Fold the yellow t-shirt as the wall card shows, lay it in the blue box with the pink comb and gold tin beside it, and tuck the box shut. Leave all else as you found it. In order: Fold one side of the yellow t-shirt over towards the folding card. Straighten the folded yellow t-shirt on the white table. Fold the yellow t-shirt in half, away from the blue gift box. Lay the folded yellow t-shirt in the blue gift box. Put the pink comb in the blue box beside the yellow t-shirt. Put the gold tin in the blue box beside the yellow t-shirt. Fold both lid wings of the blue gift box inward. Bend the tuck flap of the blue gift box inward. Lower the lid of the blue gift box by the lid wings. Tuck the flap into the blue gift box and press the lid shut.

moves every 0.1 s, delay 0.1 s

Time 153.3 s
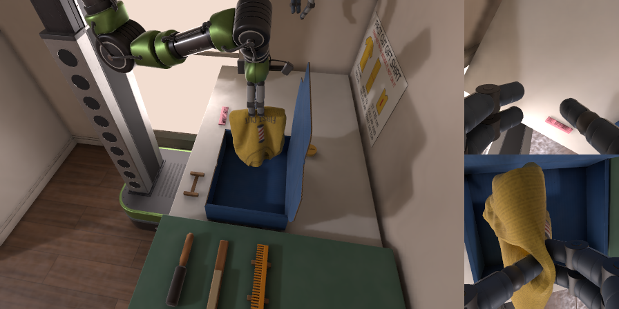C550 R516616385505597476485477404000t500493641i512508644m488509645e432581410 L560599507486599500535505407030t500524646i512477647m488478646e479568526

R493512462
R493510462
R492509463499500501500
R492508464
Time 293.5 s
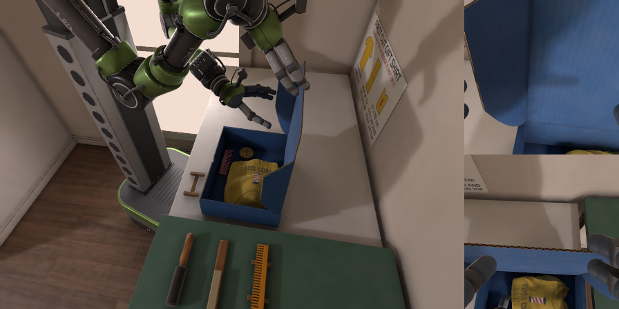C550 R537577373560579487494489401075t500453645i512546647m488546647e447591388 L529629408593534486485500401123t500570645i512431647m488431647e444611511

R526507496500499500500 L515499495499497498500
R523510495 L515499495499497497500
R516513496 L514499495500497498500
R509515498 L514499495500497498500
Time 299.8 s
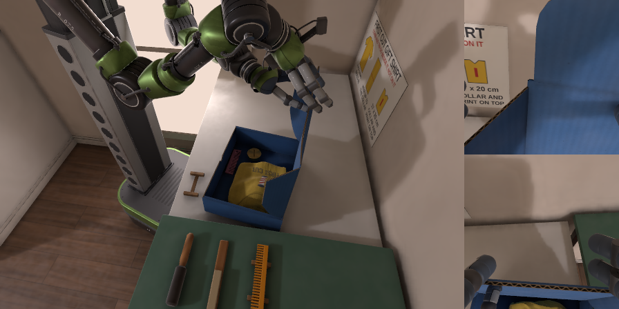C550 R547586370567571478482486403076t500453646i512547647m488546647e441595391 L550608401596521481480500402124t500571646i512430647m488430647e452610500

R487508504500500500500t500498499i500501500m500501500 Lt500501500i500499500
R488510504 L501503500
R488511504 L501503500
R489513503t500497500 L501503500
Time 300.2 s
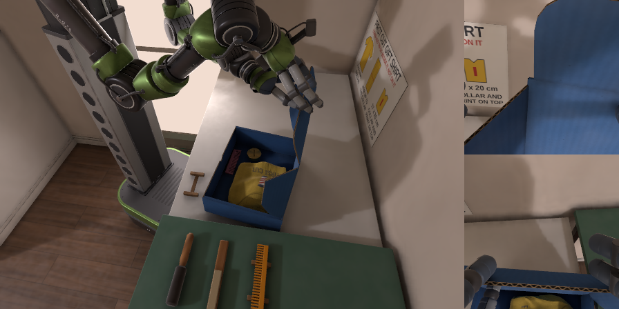C550 R543587371568570478481487403077t500453645i512547647m488547647e437598393 L550609401596520480479499402126t500572645i512429647m488429647e451610500

R490514503 L502503500
hold
Rt500497500 Lt500499500
R498505501
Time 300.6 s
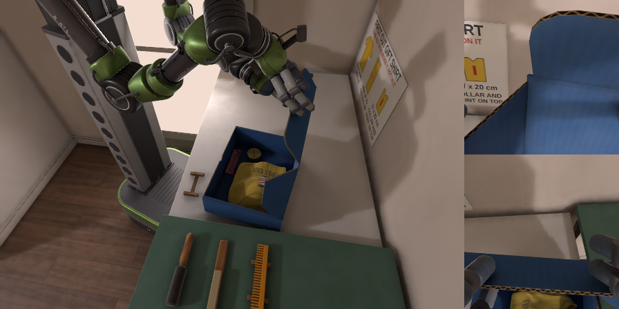C550 R540590372567571478481488402078t500452645i512547647m488547647e435599393 L550610401596521480479500402126t500573645i512429647m488429647e452610500

hold
R499503501t500498501 Lt500498501
hold
hold
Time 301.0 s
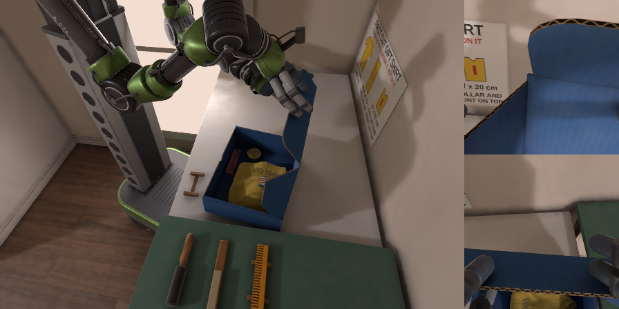C550 R540591372567571478482488402079t500451646i512547647m488547647e434600394 L550610401596521480480500402126t500573645i512429647m488429647e452610500

R498505501499500502500 L500501501
R496507502 L500503501
R494510502500500503500 L500504501
R494511502500500504500 L501504501
R494511502500500504500 L501504501
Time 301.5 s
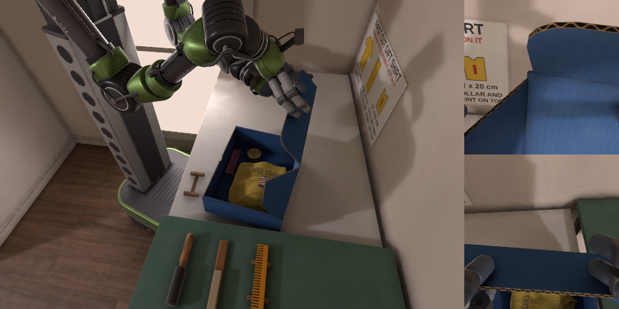C550 R538592372566572479482488402079t500451646i512547647m488547647e434600394 L550611401596521480480500402126t500572645i512429647m488429647e451610500

R494512502500500504500 L501504501
R495513502500500504500 L501505501
R496513501500500504500t500498499i500501500m500501500 L501504501m500499500
R496513501500500504500 L501504501
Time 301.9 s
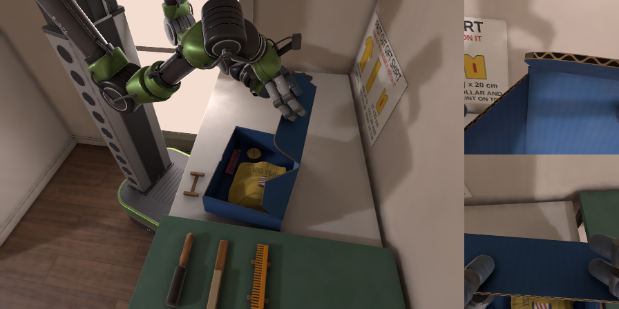C550 R537595373564574480482489402079t500451646i512547647m488547647e433600394 L550612401596521480480500402126t500572645i512429647m488429647e451610500

R497513501500500504500 L501504501
R497514501500500504500 L500507501
R498514501500500504500 L500509501t500499501
R499513500500500504500 L500511501
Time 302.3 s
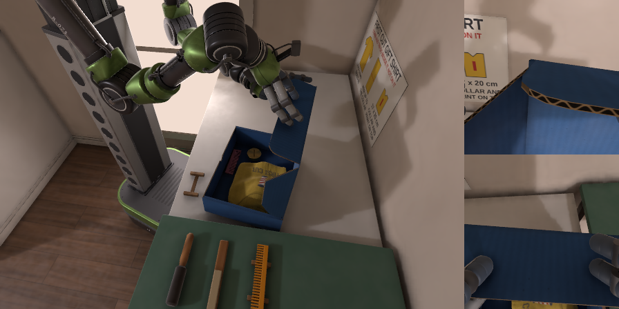C550 R536598373561577481483489402080t500450645i512548647m488548647e432601394 L550614401596521480480500402126t500572646i512429647m488428647e451610500

R499513500500500504500t500499501i500501500m500501500 L500510501t500500501i500499500
R500512500500500504500 L501510501
R500513500500500504500 L501511501
R501513500500500504500 L501511501t500499500
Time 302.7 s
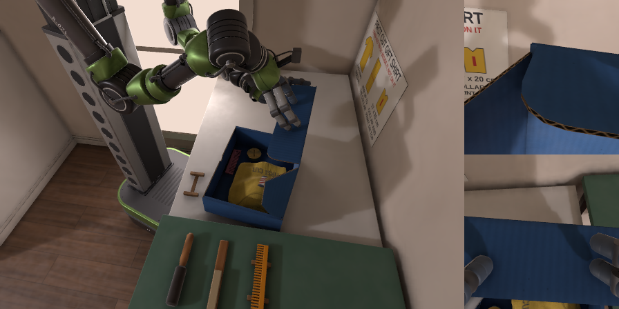C550 R536602373558579482483490402081t500450645i512548647m488548647e432601394 L550617401596521480480500402126t500573646i512428646m488428647e451610501

R501512499500500504500 L501510501
R501509499 L501507501i500501500
hold
R500504500 L500501501t500499499
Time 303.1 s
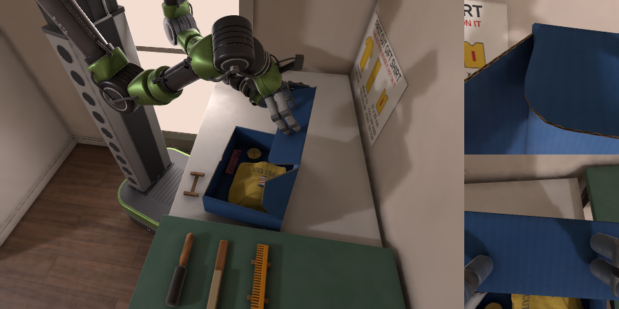C550 R536605373555582483483490402081t500450646i512548647m488548647e433600394 L550621401596521480480500402126t500573646i512428647m488428647e451610501

hold
hold
hold
R499498500498500500500 Lt500501501
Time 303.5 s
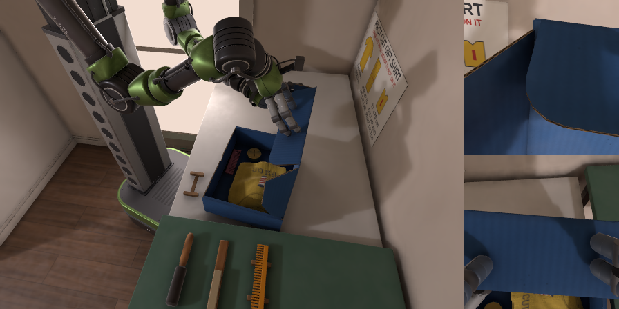C550 R536605373555582483483490402082t500449646i512548647m488548647e433600394 L550621401596521480480500402126t500572645i512429647m488428647e451610501

R498493501498500499500i500501500m500501500
R498488501497500497500
R498486500497500496500
R499485500497500495500
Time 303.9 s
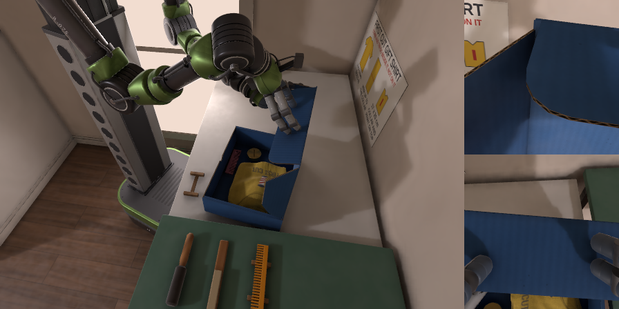C550 R536603373557580481483489402082t500449646i512549647m488549647e433600394 L550621401596521480480500402126t500573646i512429647m488428647e451610501

R501484499498500495500m500501500
R503483498498500494500
R506483497497500494500 Lt500498500i500502500m500502500
R507484497497500494500 L499499503501502502500t500497501i500503501m500503501
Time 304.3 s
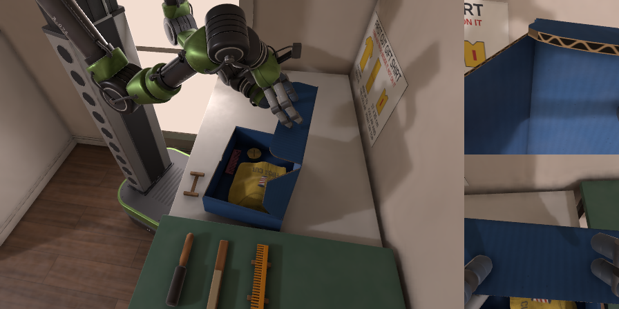C550 R536598372561577480483488402083t500449646i512549647m488549647e433600394 L550621401596521481480500402126t500573646i512429647m488428647e451610501

R508486497497500495500t500500499 L498499505502503503500t500498500i500501500m500502500
R505490498 L498498505502503503500t500496501i500504501m500503501
R503494500499500498500 Lt500500499i500500499m500500499
hold
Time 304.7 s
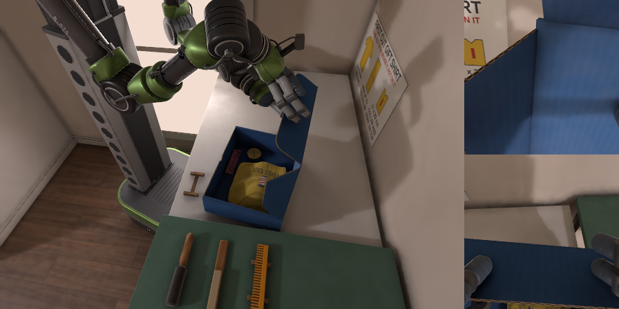C550 R539593371565572478482486403083t500449645i512549647m488549647e434600394 L550621402595524478477501403121t500569646i512432647m488432647e450611502

Rt500500501 Li500498499
Lm500499500
hold
R496496498t500504500i500498500m500498500 L499500502500501501500t500498501i500503501m500503501
R491489495499500499500t500508500i500495500m500495500 L499499505502503503500t500493502i500507502m500507502
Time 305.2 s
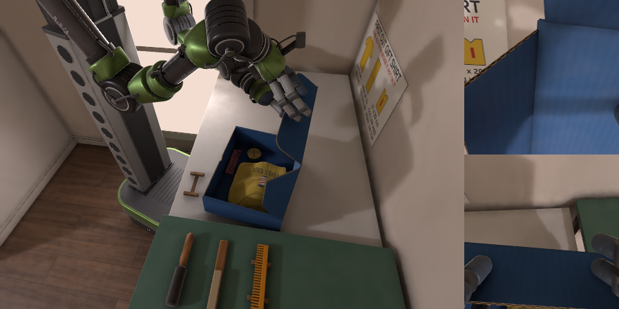C550 R539593371566572478482487403083t500449646i512549647m488549647e434600394 L550621403595524478477501403123t500571645i512431646m488430646e450611502

R486483491498500498500t500500499i500499500m500499500 L498499508503506505500t500495500i500505500m500505500
R482481488498500498500t500504500i500496500m500495500 L497498509504508506500
R479485486498500498500t500499500i500499500m500499500 L497497510504509507500t500498499i500503499m500502499
R476491483497500497500t500501500m500499500 L497497509504509508500t500497500i500503500m500504500
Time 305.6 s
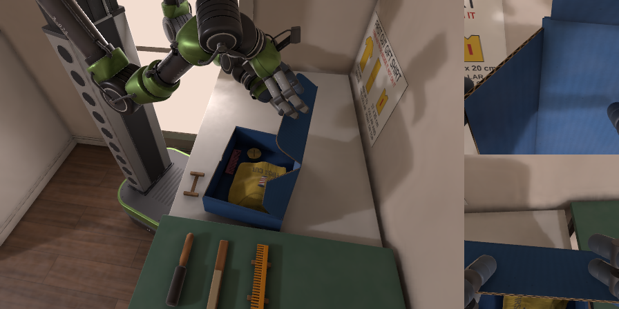C550 R536589368567571477482485403076t500453645i512546647m488547647e433600392 L549621404592529474472503404112t500565646i512437647m488436647e449611504

R473498481496500497500t500502500i500499500m500499500 L497497509505509508500t500496500i500505500m500504500
R468503478496500497500t500507500i500496500m500495500 L497498509505509509500t500496500i500505500m500504500
R465506476496500497500t500501500i500499500m500499500 L498497509505510509500t500491500i500505500m500504500
R463509475496500496500t500505500i500495500m500495500 L499497509505510509500t500496500i500505500m500504500
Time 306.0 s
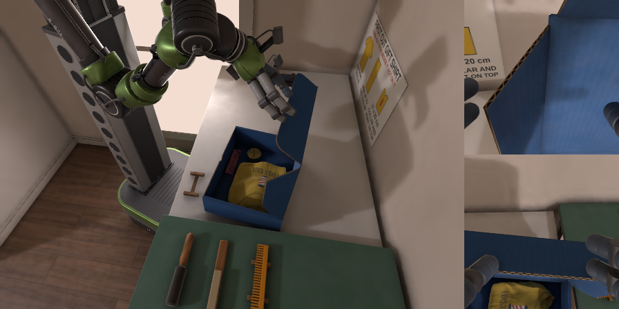C550 R526587361570567474482482403068t500457646i512543647m488543647e426603391 L548621408585541466460505408102t500560646i512442647m488441647e449611505

R463511473495500496500t500502500i500497500m500497500 L499497508506510509500t500490500i500505500m500511500
R466513472495500496500t500503500i500498500 L499497508506510509500t500496500i500505500
R471515472496499497500t500507499i500495499m500495499 L500497507506510509500t500490500i500511500m500511500
R477518472497497499500t500501500i500499500m500499500 L500498507506510510500t500498500i500504500m500501500
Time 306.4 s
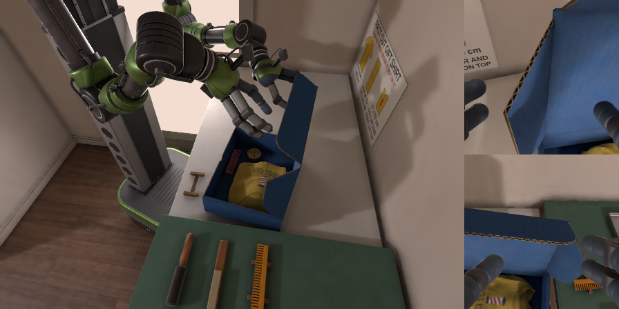C550 R516590352572563471481478404064t500460646i512541647m488540647e418605392 L548620410576550460450506413087t500552646i512447647m488450647e451611503

R483524472498495501500t500505500i500495500m500496500 L500498506506510510500t500499500i500502500m500502500
R488530472499493504500t500501500 L501497506506510509500t500496500i500505500m500505500
R494534475500492506500t500504500i500495500m500495500 L501498506505510509500t500489500i500512500m500511500
R499535480501492507500t500502500i500499500m500499500 L501498505505510509500i500511500
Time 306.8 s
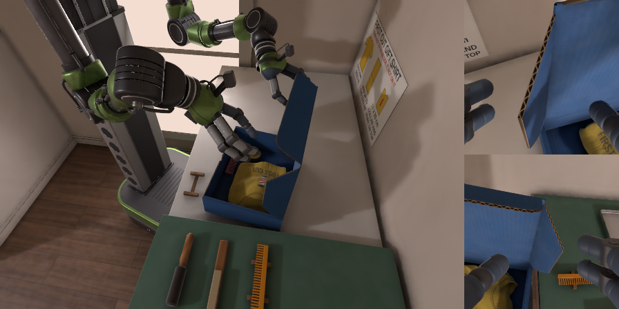C550 R510598343574562474486476404055t500464645i512537647m488537646e414606391 L548620411565561455440505420078t500549646i512453647m488454647e456610500

R504533486501493507500t500506499i500496499m500496499 L500498505505509509500t500489500i500510500m500505500
R510529490500494507500t500501500i500499500m500499500 L500498504505509508500t500495500i500505500m500505500
R516525493500496506500t500504500i500496500m500496500 L500498504505508507500t500495500i500505500m500505500
R521522495500497506500t500502501 L501498504504507507500t500495500i500505500m500505500
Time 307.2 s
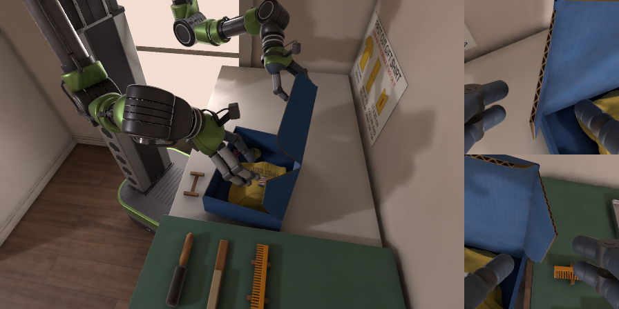C550 R511610337571568481496476403048t500468645i512533646m488533646e416605387 L548620413553570452431503428055t500536646i512465647m488463647e462609497

R523519496500498506500t500503500i500495500m500496500 L501498503504507507500t500494500i500505500m500505500
R525517497500498505500i500499500m500499500 L501498502504506506500i500505500m500505500
R520513498500498504500t500506499i500496500m500496500 L500499501503505505500t500497499i500502500m500502500
R512507500t500502500i500499500m500499500 Lt500492498i500505499m500506499
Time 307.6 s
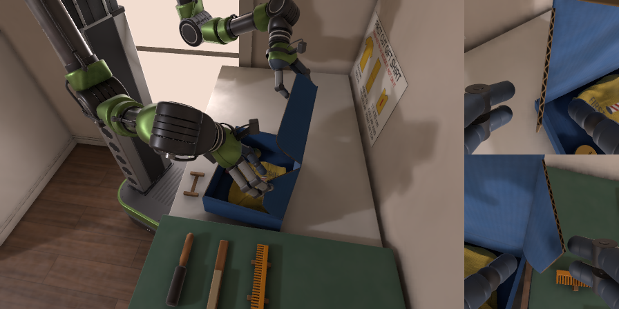C550 R518617335567573483501476403042t500471645i512530646m488530646e422602383 L548620413543576451425500434044t500530646i512470647m488469647e468607494

Rt500506499i500495499m500495499 L499499502t500499500i500501500m500502500
R500499501t500497500i500499500m500499500
R499499501500500500500
Rt500496501
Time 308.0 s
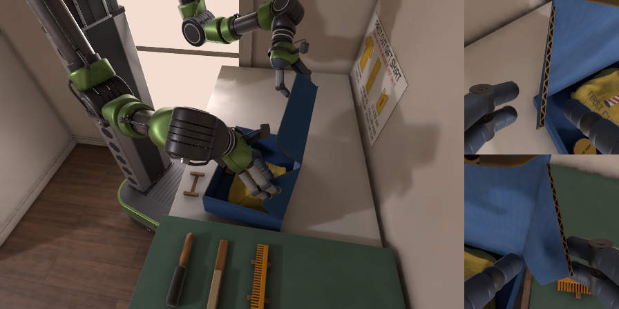C550 R521619335565574484503476403036t500474645i512527646m488527646e425601382 L548620414540578452423499436039t500528646i512473647m488472647e470607494

Rt500501501i500498501m500498501 L500499500t500499500m500501500
R501499500t500504500i500498500m500498500 L501499499t500495498i500503499m500504499
R501499499501500501500t500503500i500497500m500497500 L501499499500500501500t500496500i500503500m500504500
R502499499501500502500t500503499i500497499 L502499498t500496500i500505500m500505500
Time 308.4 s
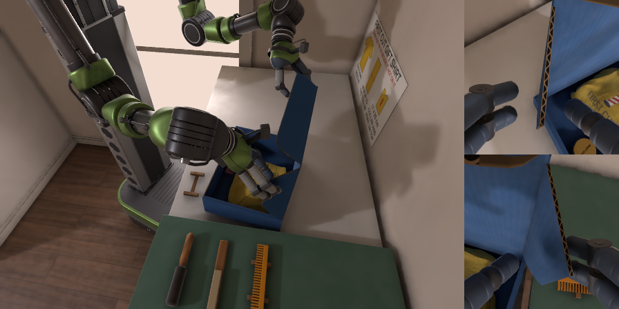C550 R522619334565574484503476403035t500474645i512526647m488526647e425600382 L548620413540578452423499436035t500526645i512474646m488474646e470607493

R502499499t500506498i500494499m500494499 L502499498500500502500t500497500m500505500
R502499499501501502500t500504500i500495500m500495500 L503499498501500502500t500496500i500505500m500505500
R502499499t500503501 L502498499t500499500i500501500m500501500
Rt500500501i500499500m500499500 Lt500494499i500504499m500504499
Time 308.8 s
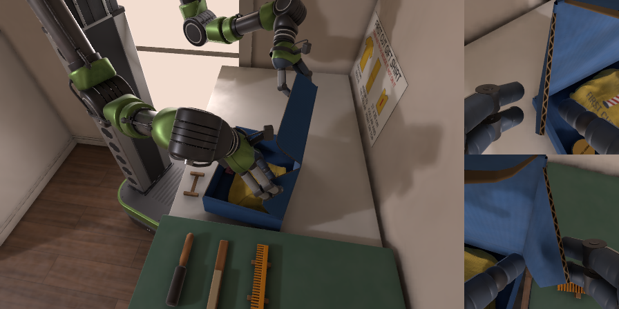C550 R523619334563576484503478403025t500479645i512520646m488521646e427599380 L549619413538579452423498436026t500522645i512478646m488479647e472606492

Rt500507498i500494499m500494499 L500499500500500501500t500498500i500501500m500502500
Rt500502500i500498500m500498500 Lt500493498i500505499m500506499
Rt500505498i500496499m500496499 Lt500501501i500501501m500500501
Rt500498501i500501501m500501501 Lt500497499i500503499m500502499
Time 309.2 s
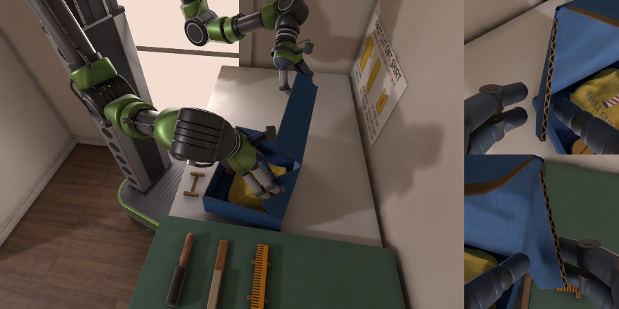C550 R523619334563576484503478402018t500482644i512517646m488518646e427599380 L550619412538579452423497436018t500517644i512481646m488483646e473606492

Rt500504499i500496499m500496499 Lt500501501i500502500m500501500
Rt500500502i500500501m500499501 Lt500497499m500503499
Rt500502499i500497499m500497499 Lt500493497i500506498m500507498
Rt500498501i500501501m500501501 Lt500501501i500500501m500500501
Rt500503499i500497499m500498499 Lt500500501i500501500m500500501
Rt500501501i500499501m500498501 Lt500502502i500500501m500499501
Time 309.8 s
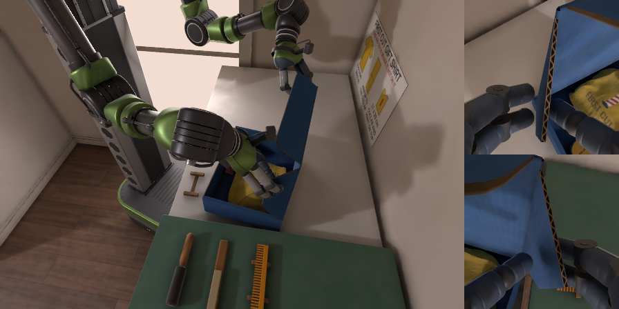C550 R523619334563576484503478402013t500484644i512515646m488515646e427599380 L550619412537579452423497436013t500515645i512485646m488486646e473606492

Rt500502499i500498499m500498499 Lt500498500i500502500m500502500
Rt500507497i500494498m500494498 Lt500492497i500506498m500507498
Rt500501500i500499500m500499500 Lt500499500i500501500m500501500
Rt500505499i500496499m500496499 Lt500495498i500504499m500504499
Rt500508497i500493498m500493498 Lt500504502i500498501m500497501
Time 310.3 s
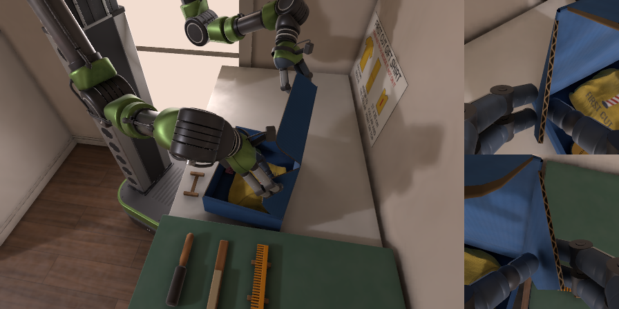C550 R523619334563576484503478402006t500488644i512512645m488512645e427599380 L550619412537579452423497436006t500511644i512488645m488489645e473606492

Rt500510496i500492497m500492497 Li500498501
Rt500505498i500495498m500495498 Lt500503501i500498501m500498501
Rt500506498i500494498m500494498 Lt500496498i500503499m500503499
Lt500499500i500500501m500500501
Rt500507497i500492497m500493497 Lt500495499i500504499m500504499
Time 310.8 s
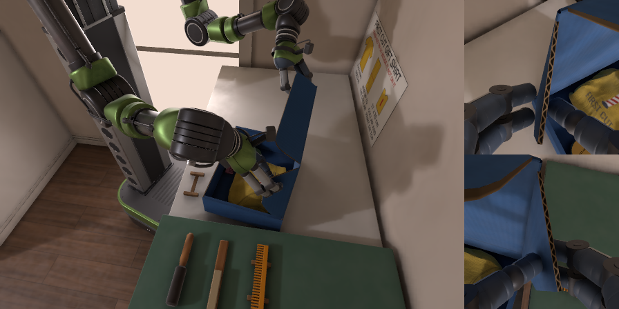C550 R523619334563576484503478402000t500493642i512509645m488509645e427599380 L550619412537579452423497436008t500513644i512487646m488488646e473606492

Rt500508497m500492497 Lt500491496i500507497m500507497
Lt500501501i500501500m500500501
Lt500501501i500500501m500501500
Ri500492497 Lt500496498i500503499m500506498
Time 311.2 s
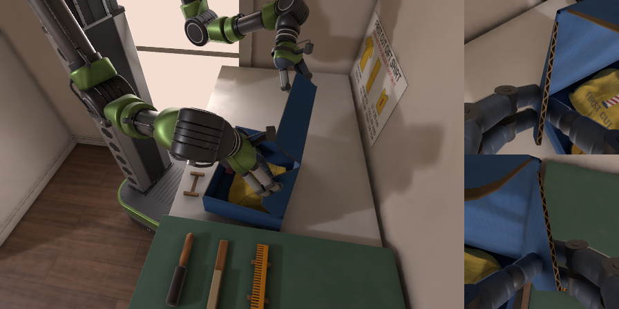C550 R523619334563576485503478402000t500493643i512508645m488508645e427599380 L550619412538579452423497436002t500509644i512491645m488490646e473606492

Lt500488494i500509496m500511495
Lm500510496
hold
Lt500491496
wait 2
R499499503502503501500 L497499500498496501500
R498499505505506501500 L495499498497493503500
R498499507507509501500 L493499497496490504500
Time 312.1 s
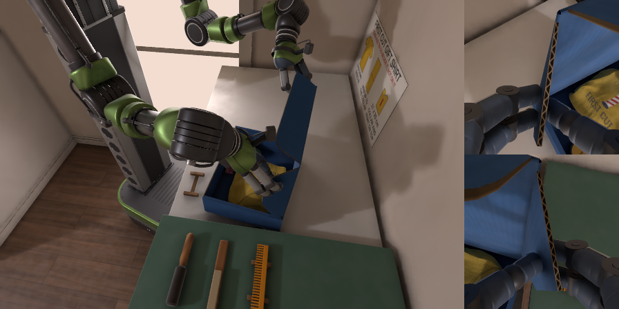C550 R523619334562577484501479402000t500493643i512508645m488508645e427599381 L550619412538579452425496434000t500508643i512493645m488492645e472606492

R498499508508510501500 L493499497495489505500
R498499508508510500500 L493499496494489504500
R498499508508510500500 L493500496494489504500
R499500508508509499500 L494500496494489504500
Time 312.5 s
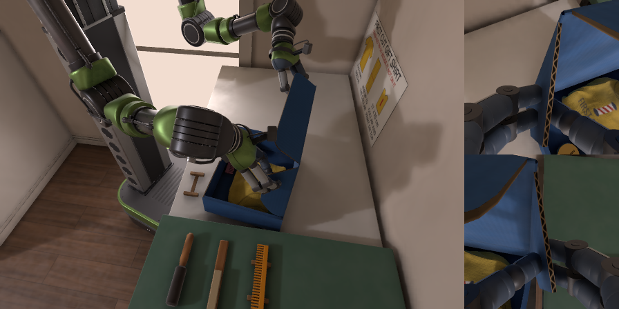C550 R522619336560579484492487401000t500493643i512508645m488508645e426600382 L548619411540579453433490427000t500508643i512493644m488492645e469607494

R499500508508509499500 L494500496494489504500
R499500508508510498500 L494500496493489503500
R499500508509510498500 L494500495493489503500
R500500508509510497500 L495500495493489502500
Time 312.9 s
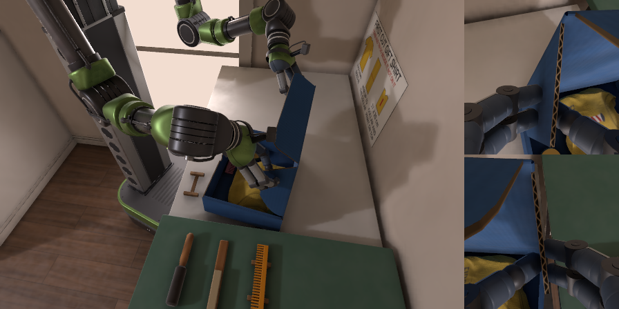C550 R522619338559579485479497402000t500493643i512508645m488508645e423602384 L546620409543577453445481419000t500508643i512493644m488492645e464608496

R500500507508510497500 L495500495493490502500
R500500507507510497500 L496500495493489502500
R501500507506509497500 L496500494493489502500
R501500506505507497500
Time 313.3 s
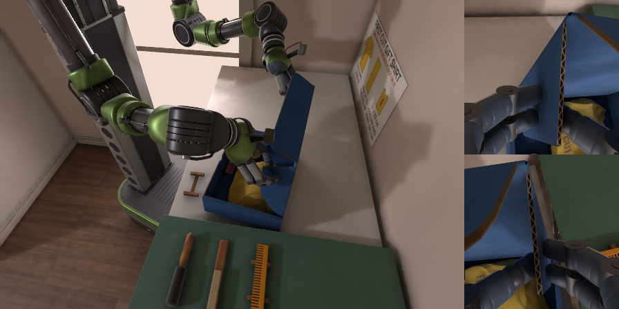C550 R522620340560579486468507406000t500493643i512508645m488508645e421603386 L545620407547575453456473414000t500509644i512493644m488492645e460609498

hold
Rt500509495m500492497
R499500501500500500500
hold
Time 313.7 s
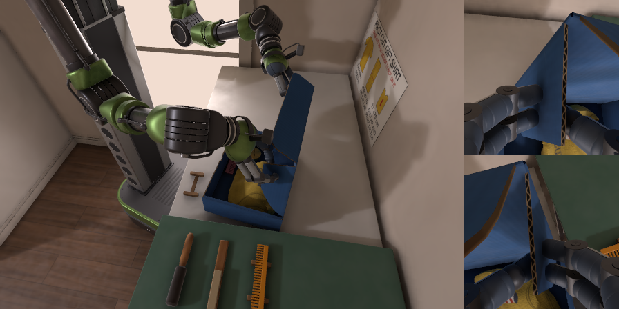C550 R523620341560578485463511408000t500492643i512508645m488508645e420604387 L545620406549574453461470413000t500509644i512493644m488492645e459610498

hold
R496501502499500498500 L495501501499500498500t500489495i500506498
R493502504499500496500 L492502503498500496500
R489503505498500494500 L489504504498500494500
R488504505498500493500 L488504504497500493500
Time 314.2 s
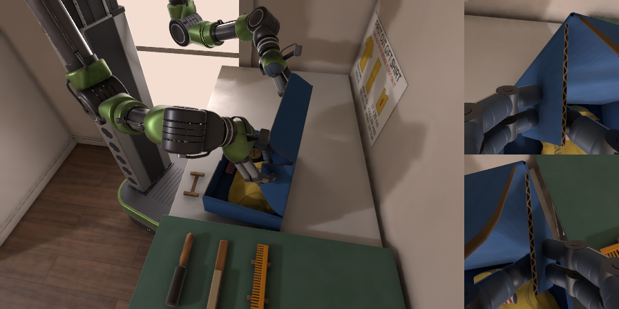C550 R521620342563576484463511408000t500492643i512508645m488508645e417605389 L543620407551571452460471413000t500509644i512493644m488492645e456610500

R488505505498500493500 L487505504497500493500
R487506505497499493500 L487506505497500492500
R487507506497499492500 L486507505497501492500
R486508506497500491500 L486508505497501492500
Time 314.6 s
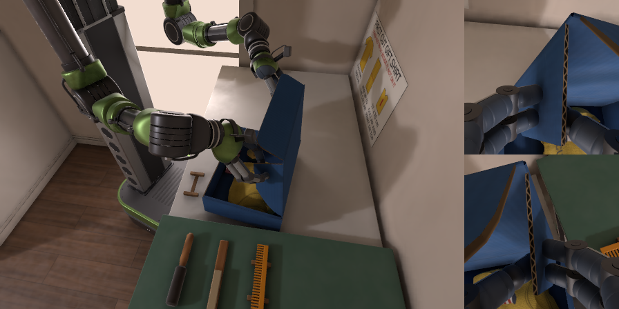C550 R517622343568571483464512407000t500492643i512508645m488508645e413607393 L539622408557566450458471414000t500509644i512493644m488492645e451611504

R486508506497500491500 L485509505497501492500
R486509506497500491500 L485510505496500491500
R486510506497499491500 L485511505496500491500
R485511506497500490500 L485512505496500491500
